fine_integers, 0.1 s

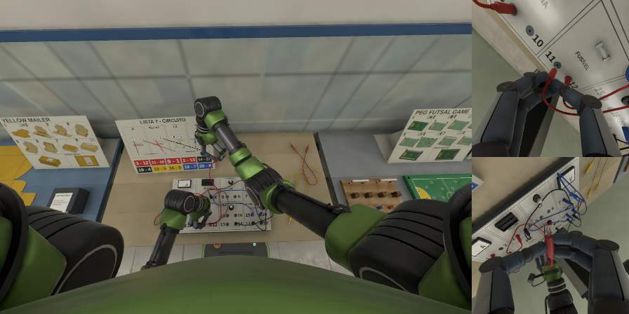R 448 80 208, -54 -35 -76, -20 -83 52, 7, tips 0 -13 128, 12 11 130, -12 11 130. L 207 146 91, -37 7 -93, 66 -69 -31, 0, tips 0 8 144, 12 -11 146, -12 3 141. Base. Head 0 62. Camera 95 1 905, 47 0 -88, 0 -100 0
44803,7991,20834,25318,-4699,-6834,675,0,-1260,12769,1152,1114,13003,-1151,1137,12995,20697,14590,9132,-26668,-11298,4678,0,0,776,14396,1152,-1137,14578,-1151,254,14136,0,0,0,-3,10821

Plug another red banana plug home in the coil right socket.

44814,7993,20826,25316,-4697,-6835,0,0,-946,12639,1152,811,12882,-1152,752,12800,20660,14610,7911,-26774,-11408,4777,0,0,-1190,13409,1152,1744,12882,-1151,1153,13584,0,4,3,-8,10822
